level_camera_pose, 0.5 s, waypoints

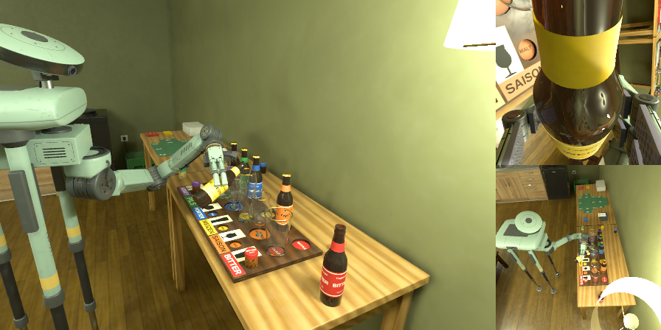R -86 401 926, 22 58 -78, 5 -81 -59, 58. Base. Camera 602, 1 33 95, 100 -2 0
R478600482522558422505419441058 B500500500

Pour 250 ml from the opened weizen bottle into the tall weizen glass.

R481595478522557421536420452048
